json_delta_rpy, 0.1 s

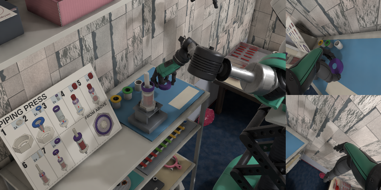R 515 -98 323, 0 0 -100, 100 0 0, 96, tips 15 -12 123, 21 106 124, 4 106 125, -13 107 122, -28 104 102. L 509 227 69, 0 0 -100, -73 -68 0, 53, tips 15 -9 124, 24 -77 125, 6 -76 125, -10 -40 61, -21 -40 55. Camera -134 1256 1051, 45 -61 -66, -81 -59 -1

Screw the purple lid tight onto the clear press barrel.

{"left": {"position": {"x": -1.7, "y": 5.4, "z": 22.6}, "rotation": {"roll": 0.0, "pitch": -0.1, "yaw": 3.5}, "grip": 0.40}}
